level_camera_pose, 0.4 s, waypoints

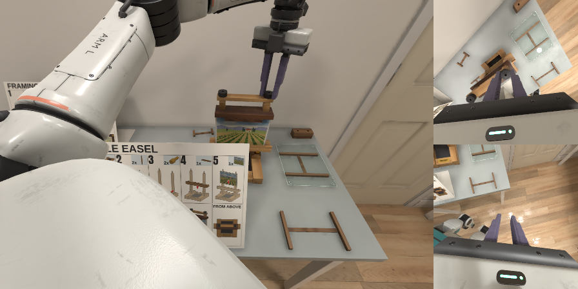R 364 232 -58, 13 94 32, 92 0 -39, 28. L 157 249 494, 0 100 0, 84 0 -54, 26. Base. Head 46 43. Camera 556, 0 68 73, 100 0 0
R591558235513594532592500461028 L539562374500600500584500446026 B500500500 E500500

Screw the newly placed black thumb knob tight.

L539562373500600500511500401000 E499500
